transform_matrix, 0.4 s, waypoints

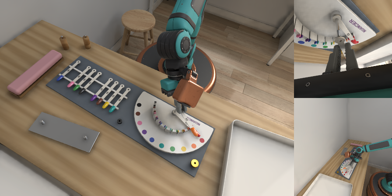R 606 -1 89, 47 34 -82, -59 81 0, 11. Camera 959 -98 653, -55 -5 -84, -20 98 7
matrix: -0.660 -0.590 0.466 0.606 -0.479 0.808 0.343 -0.001 -0.579 0.003 -0.815 0.089; gripper: 0.011

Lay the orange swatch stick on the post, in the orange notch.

matrix: -0.663 -0.586 0.466 0.607 -0.476 0.810 0.342 -0.001 -0.578 0.005 -0.816 0.077; gripper: 0.007
